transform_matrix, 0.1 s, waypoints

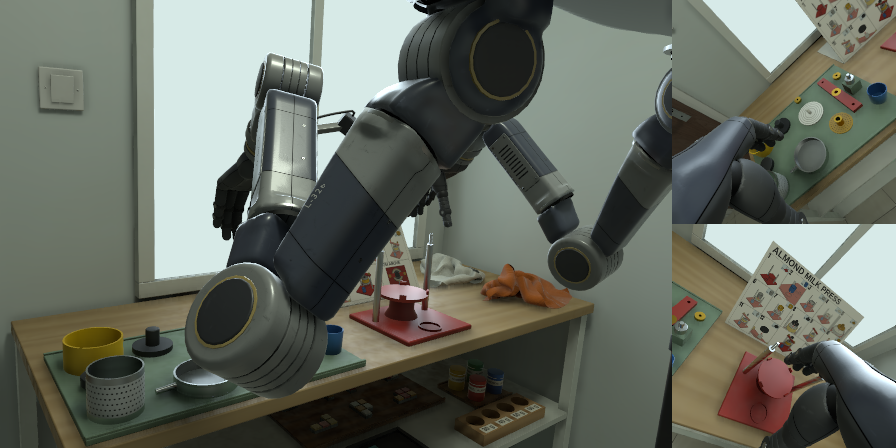R 537 -134 282, 0 0 -100, 100 0 0, 96, tips 15 -12 123, 21 106 124, 4 106 125, -13 107 122, -28 104 102. L 397 282 283, 0 0 -100, -100 0 0, 96, tips 15 12 123, 21 -106 124, 4 -106 125, -13 -107 122, -28 -104 102. Base. Camera -306 564 452, 85 -49 -18, -49 -87 6
right matrix: 0.000 1.000 -0.001 0.537 1.000 0.000 -0.001 -0.134 -0.001 -0.001 -1.000 0.282; gripper: 0.096; thumb: 0.015 -0.012 0.123; index: 0.021 0.106 0.124; middle: 0.004 0.106 0.125; ring: -0.013 0.107 0.122; little: -0.028 0.104 0.102
left matrix: 0.000 -1.000 -0.001 0.397 -1.000 0.000 -0.001 0.282 0.001 0.001 -1.000 0.283; gripper: 0.096; thumb: 0.015 0.012 0.123; index: 0.021 -0.106 0.124; middle: 0.004 -0.106 0.125; ring: -0.013 -0.107 0.122; little: -0.028 -0.104 0.102
base: 0.000 0.000 0.000

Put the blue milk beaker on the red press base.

stay
